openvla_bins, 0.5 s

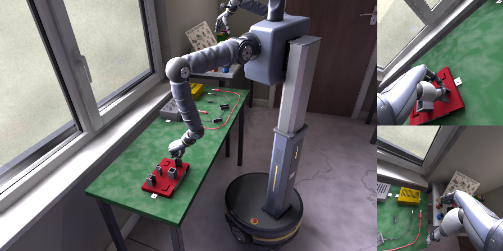R 226 -628 1648, 8 83 54, -62 -39 68, 96, tips 15 -12 123, 21 106 124, 4 106 125, -13 107 122, -28 104 102. L -54 167 1265, 2 85 53, 94 16 -29, 0, tips 17 -43 124, 20 -56 125, 6 -45 63, -10 -43 56, -22 -41 51. Base. Camera 892, -8 -83 -55

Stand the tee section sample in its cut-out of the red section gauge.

128 128 128 128 128 128 255 128 128 128 128 128 128 128 128 128 128 128 128 128 128 128 129 136 133 128 128 128 0 128 128 128 128 129 127 128 128 128 128 128 128 128 128 128 128 128 128
